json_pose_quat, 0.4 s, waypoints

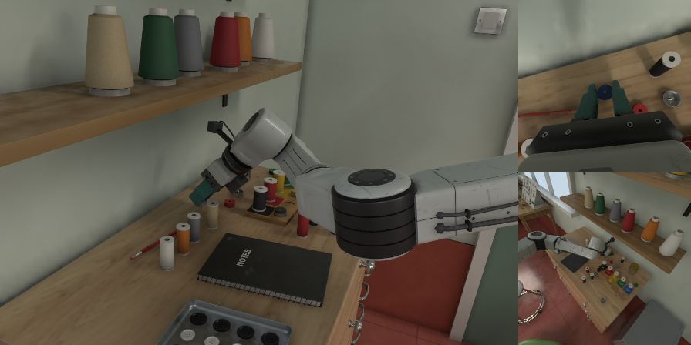R 825 -501 887, 45 -46 -76, -71 -71 1, 28. Base. Camera 975 344 1281, -29 -88 -36, -96 29 7
{"arm": {"position": [0.825, -0.501, 0.887], "rotation": [0.135, 0.869, -0.358, 0.316], "gripper": 0.028}, "base": [0.000, 0.000, 0.000]}

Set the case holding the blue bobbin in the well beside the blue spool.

{"arm": {"position": [0.723, -0.531, 0.936], "rotation": [0.155, 0.843, -0.414, 0.307], "gripper": 0.024}}
